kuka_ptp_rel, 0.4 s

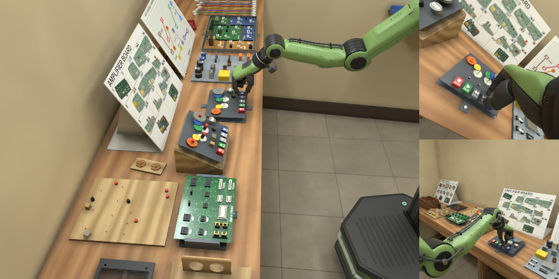R joints 38 11 65 -67 6, 679 -290 52, -3 -9 -100, 98 -20 -1, 1, tips 15 36 124, 16 59 125, 7 44 75, -10 40 66. Torso joints 714. Base. Camera 900 970 894, -6 -76 -64, -100 9 -2

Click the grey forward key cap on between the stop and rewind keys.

PTP_REL {A1 -0.06, A2 -0.03, A3 -0.95, A4 1.00, A5 0.01}
GRIP(0.0)
SET_thumb({thumb_x 0.2, thumb_y 4.6, thumb_z 0.1})
SET_index({index_x 0.2, index_y -4.9, index_z 0.2})
